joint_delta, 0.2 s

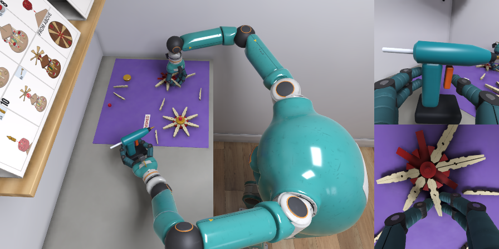R joints 98 85 -69 85 -84 87 -21, 557 -410 20, 2 -1 -100, -71 -70 -1, 11, tips 0 -14 146, 12 12 147, -12 15 147. L joints 133 61 -130 111 -54 -42 -109, 630 28 116, 67 -74 -8, -74 -67 -2, 46, tips 0 32 146, 12 -31 147, -12 -31 147. Torso joints 382. Base. Camera 311 537 1067, 11 -56 -82, -98 -19 -1

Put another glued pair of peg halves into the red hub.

R499500499502500499501505t500497500i500503500m500503500 L501501500501500500500485t500494499i500505499m500505499 B500500500
